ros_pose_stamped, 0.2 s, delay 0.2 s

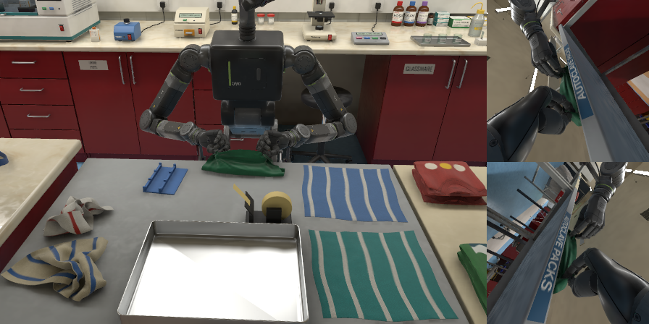R 505 -81 840, 100 5 8, -6 98 17, 0, tips 7 54 117, 18 51 124, 3 62 127, -12 51 122, -28 53 110. L 504 92 842, 100 -3 8, 4 98 -17, 0, tips 16 -53 119, 25 -59 126, 4 -51 123, -12 -51 121, -28 -52 109. Base. Camera 1700 85 1520, -86 -5 -51, -6 100 0
right_pose: {position: {x: 0.5045, y: -0.0809, z: 0.8405}, orientation: {x: 0.041, y: 0.679, z: 0.078, w: 0.729}}
right_gripper: {position: 0.0000}
right_thumb: {thumb_x: 0.0065, thumb_y: 0.0541, thumb_z: 0.1174}
right_index: {index_x: 0.0181, index_y: 0.0512, index_z: 0.1238}
right_middle: {middle_x: 0.0033, middle_y: 0.0625, middle_z: 0.1275}
right_ring: {ring_x: -0.0124, ring_y: 0.0508, ring_z: 0.1221}
right_little: {little_x: -0.0275, little_y: 0.0529, little_z: 0.1095}
left_pose: {position: {x: 0.5036, y: 0.0920, z: 0.8418}, orientation: {x: -0.048, y: 0.677, z: -0.074, w: 0.731}}
left_gripper: {position: 0.0000}
left_thumb: {thumb_x: 0.0155, thumb_y: -0.0533, thumb_z: 0.1189}
left_index: {index_x: 0.0248, index_y: -0.0586, index_z: 0.1260}
left_middle: {middle_x: 0.0042, middle_y: -0.0509, middle_z: 0.1226}
left_ring: {ring_x: -0.0124, ring_y: -0.0511, ring_z: 0.1215}
left_little: {little_x: -0.0279, little_y: -0.0524, little_z: 0.1094}
base: {forward: 0.0000, left: 0.0000, turn_left: 0.000}

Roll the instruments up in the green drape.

right_pose: {position: {x: 0.5020, y: -0.0802, z: 0.8369}, orientation: {x: 0.036, y: 0.615, z: 0.078, w: 0.784}}
right_thumb: {thumb_x: 0.0195, thumb_y: 0.0730, thumb_z: 0.1067}
right_index: {index_x: 0.0197, index_y: 0.0362, index_z: 0.1164}
right_middle: {middle_x: 0.0046, middle_y: 0.0461, middle_z: 0.1200}
right_ring: {ring_x: -0.0124, ring_y: 0.0513, ring_z: 0.1221}
right_little: {little_x: -0.0277, little_y: 0.0531, little_z: 0.1095}
left_pose: {position: {x: 0.5000, y: 0.0911, z: 0.8400}, orientation: {x: -0.044, y: 0.613, z: -0.075, w: 0.785}}
left_thumb: {thumb_x: 0.0197, thumb_y: -0.0732, thumb_z: 0.1060}
left_index: {index_x: 0.0194, index_y: -0.0366, index_z: 0.1160}
left_middle: {middle_x: 0.0046, middle_y: -0.0469, middle_z: 0.1208}
left_ring: {ring_x: -0.0124, ring_y: -0.0515, ring_z: 0.1215}
base: {forward: 0.0001, left: 0.0000, turn_left: 0.000}
